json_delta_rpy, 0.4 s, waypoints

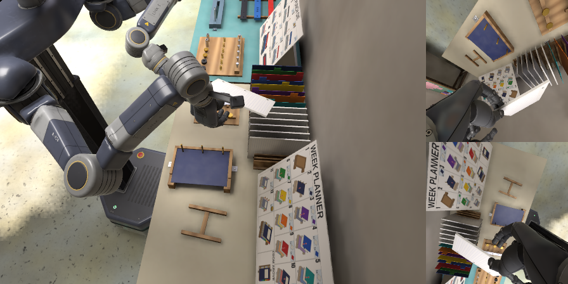R 567 -58 391, 22 83 -51, -13 -50 -86, 29, tips 15 25 125, 24 69 126, 6 69 125, -10 40 66, -21 39 60. L 483 15 360, 100 5 -1, -2 50 86, 0, tips 16 -38 124, 25 -52 125, 8 -53 124, -10 -43 56, -22 -42 51. Base. Camera 694 -528 956, -19 52 -84, 96 28 -5

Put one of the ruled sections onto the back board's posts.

{"right": {"position": {"x": 5.0, "y": 17.2, "z": -13.2}, "rotation": {"roll": 1.0, "pitch": 3.0, "yaw": 2.2}, "grip": 0.20, "thumb": {"thumb_x": 0.0, "thumb_y": 6.0, "thumb_z": 0.0}, "index": {"index_x": 0.0, "index_y": -5.0, "index_z": 0.0}, "middle": {"middle_x": 0.0, "middle_y": -5.0, "middle_z": 0.0}, "ring": {"ring_x": -0.1, "ring_y": 0.0, "ring_z": -0.4}, "little": {"little_x": 0.2, "little_y": 0.0, "little_z": 0.1}}, "left": {"position": {"x": 0.0, "y": 0.0, "z": 0.5}, "rotation": {"roll": 0.1, "pitch": -0.1, "yaw": 0.0}, "thumb": {"thumb_x": 0.8, "thumb_y": -29.8, "thumb_z": -14.3}, "index": {"index_x": -3.9, "index_y": 12.1, "index_z": -5.2}, "middle": {"middle_x": -3.1, "middle_y": 10.6, "middle_z": -5.6}, "ring": {"ring_x": -0.4, "ring_y": 0.4, "ring_z": -0.5}, "little": {"little_x": 0.7, "little_y": 0.9, "little_z": 0.8}}, "base": {"forward": 0.0, "left": 0.1, "turn_left": 0.0}}
